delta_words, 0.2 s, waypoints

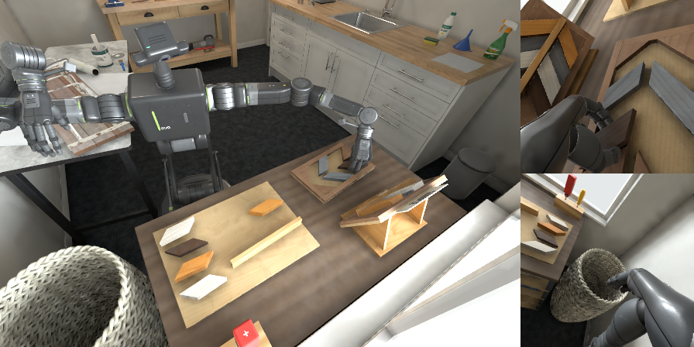R -577 479 571, 0 100 0, 26 0 -97, 96, tips 15 -12 123, 21 106 124, 4 106 125, -13 107 122, -28 104 102. L 426 760 770, 2 99 16, 12 -16 98, 33, tips 15 -23 124, 24 -70 125, 6 -71 125, -10 -42 56, -22 -42 51. Base. Camera 794, 2 73 68, 100 -3 0

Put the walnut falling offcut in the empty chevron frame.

R right 0 tipaway 0 L right 5 down 3 away 2 tipaway 0 close 14t501483496i499510498m500508497r500500501l501501501 B501500500
